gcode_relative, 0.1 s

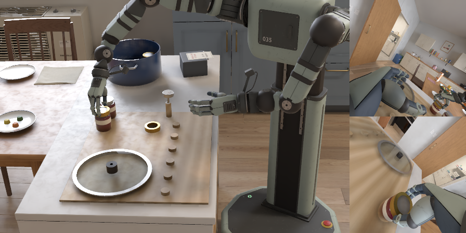R 476 -529 889, 0 1 -100, 96 27 0, 50, tips 13 9 105, 21 72 105, 5 71 105, -8 36 47. L 487 -86 1053, -17 -98 -14, -99 17 -1, 71, tips 13 3 104, 18 -81 105, 3 -81 106, -11 -81 102. Base. Camera 1677 671 1792, -71 -51 -49, -56 82 -5

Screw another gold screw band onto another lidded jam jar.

T1 G91 G1 X-0.6 Y0.0 Z-0.1 A-0.1 B0.1 C-11.5 S35.0
T2 G91 G1 X0.0 Y0.0 Z0.0 A0.0 B0.0 C0.0 S71.4
